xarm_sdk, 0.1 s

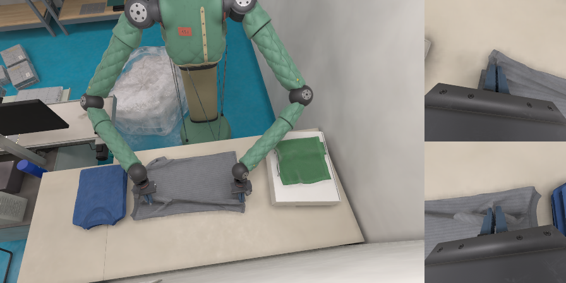R 852 -337 118, 48 6 -87, 12 -99 0, 5. L 888 163 72, 50 2 -86, 3 -100 -1, 2. Base. Camera 1146 8 1313, -46 2 -89, 10 99 -3
right.set_servo_cartesian([851.5, -336.8, 117.8, 179.9, -29.0, 6.7])
right.set_gripper_position(41)
left.set_servo_cartesian([888.0, 163.2, 72.1, -179.6, -30.3, 1.7])
left.set_gripper_position(17)
base.move(0.0, 0.0, 0.0)

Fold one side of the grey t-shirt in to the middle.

right.set_servo_cartesian([876.8, -336.6, 127.8, 179.7, -26.7, 5.8])
right.set_gripper_position(32)
left.set_servo_cartesian([900.9, 163.0, 76.4, -179.8, -27.8, 1.8])
left.set_gripper_position(0)
base.move(-0.2, 0.2, 0.0)
